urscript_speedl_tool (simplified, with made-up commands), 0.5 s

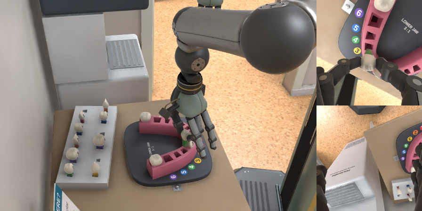R 153 519 1007, 0 100 0, -12 0 -99, 126, tips 0 -75 145, 23 74 147, 0 74 147, -23 74 147. L 81 669 713, -1 100 1, -67 -1 75, 16, tips 0 17 144, 23 -87 141, 0 -17 146, -23 -78 145. Camera 790, 1 63 78, 100 -2 0

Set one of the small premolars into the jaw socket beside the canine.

right: speedl(in_tool([0.000, 0.000, 0.000, 0.00, 0.00, 0.00]), a=5)
right: rq_move(0)
right: set_thumb([0.000, 0.000, 0.000])
right: set_index([0.000, 0.000, 0.000])
right: set_middle([0.000, 0.000, 0.000])
right: set_ring([0.000, 0.000, 0.000])
left: speedl(in_tool([0.000, 0.001, 0.078, 0.00, 0.00, 0.00]), a=5)
left: rq_move(252)
left: set_thumb([0.000, 0.000, 0.000])
left: set_index([0.000, 0.000, 0.000])
left: set_middle([0.000, 0.000, 0.000])
left: set_ring([0.000, 0.000, 0.000])
